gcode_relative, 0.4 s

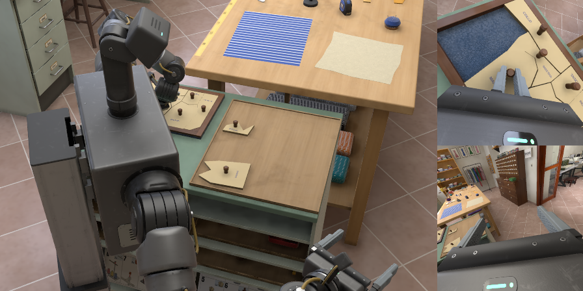R 423 -439 1248, 88 46 -14, 47 -88 1, 110. L 240 711 836, -9 66 -75, 99 16 2, 17. Base. Camera -38 -1000 2087, 22 73 -65, 96 -30 0

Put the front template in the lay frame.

T2 G91 G1 X0.0 Y0.0 Z0.4 A0.0 B0.0 C0.0 S27.8
